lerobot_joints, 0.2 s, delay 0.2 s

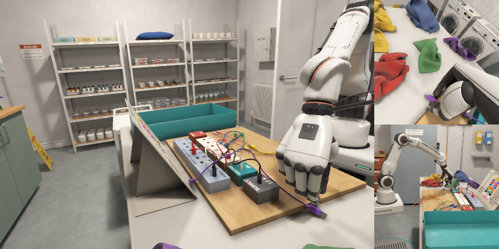R joints -9 17 101 -9 45 -9, 639 131 62, -25 3 -97, 96 11 -25, 8, tips 21 46 177, 22 87 178, 8 62 106, -14 57 94, -30 55 85. Torso joints 390. Base. Camera 1134 312 388, -53 -80 -29, -82 57 -6
{"j1.pos": -9.5, "j2.pos": 17.4, "j3.pos": 100.7, "j4.pos": -9.3, "j5.pos": 45.4, "j6.pos": -9.0, "grip.pos": 6, "thumb_x.pos": 21.0, "thumb_y.pos": 45.5, "thumb_z.pos": 176.6, "index_x.pos": 22.1, "index_y.pos": 86.8, "index_z.pos": 178.2, "middle_x.pos": 8.4, "middle_y.pos": 62.1, "middle_z.pos": 106.1, "ring_x.pos": -13.9, "ring_y.pos": 57.1, "ring_z.pos": 94.1, "little_x.pos": -30.0, "little_y.pos": 55.4, "little_z.pos": 84.7, "t1.pos": 390.0, "forward.pos": 0.0, "left.pos": 0.0, "turn_left.pos": 0.0}

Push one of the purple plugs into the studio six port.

{"j1.pos": -8.4, "j2.pos": 18.2, "j3.pos": 104.9, "j4.pos": -1.7, "j5.pos": 35.8, "j6.pos": -14.8, "grip.pos": 6, "thumb_x.pos": 21.1, "thumb_y.pos": 44.9, "thumb_z.pos": 176.6, "index_x.pos": 21.5, "index_y.pos": 88.4, "index_z.pos": 178.4, "middle_x.pos": 8.3, "middle_y.pos": 61.8, "middle_z.pos": 105.9, "ring_x.pos": -14.0, "ring_y.pos": 57.1, "ring_z.pos": 94.2, "little_x.pos": -30.4, "little_y.pos": 55.4, "little_z.pos": 84.8, "t1.pos": 390.1, "forward.pos": 0.0, "left.pos": -0.1, "turn_left.pos": 0.0}
